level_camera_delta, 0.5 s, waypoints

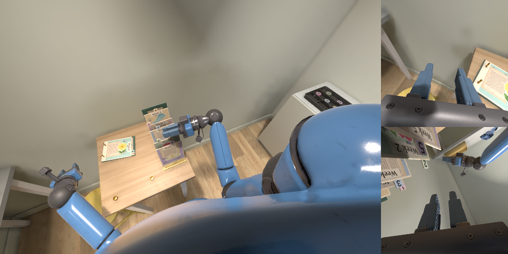R -110 541 333, -95 23 -19, 13 -28 -95, 20. L -580 681 210, -57 56 60, 75 5 66, 42. Base. Camera 1620, 0 83 56, 100 0 0

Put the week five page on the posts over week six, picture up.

R556584506526473464500 L500500500 B500500500
